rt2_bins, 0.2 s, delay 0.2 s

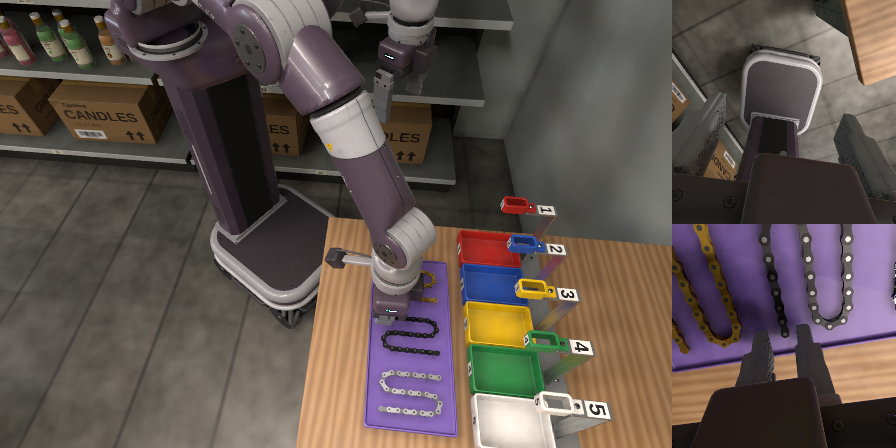R 568 -234 812, 0 0 -100, 55 -83 0, 22. L 382 35 995, 0 0 -100, 0 -100 0, 94. Camera 683 -502 1450, -37 45 -81, 77 64 0

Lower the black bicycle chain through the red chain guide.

0 128 129 126 128 128 128 195 128 128 128 128 128 128 0
